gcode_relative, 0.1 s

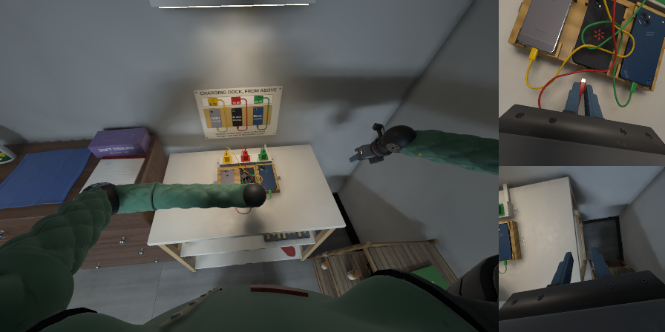R 609 -531 1027, 41 3 -91, 8 -100 0, 34. L 566 -58 856, 46 3 -89, 9 -100 1, 11. Base. Head -6 50. Camera 137 -14 1611, 63 -6 -77, -10 -99 0

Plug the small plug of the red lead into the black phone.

T2 G91 G1 X6.2 Y-0.6 Z-3.6 A-0.1 B-0.2 C0.4 S1.8
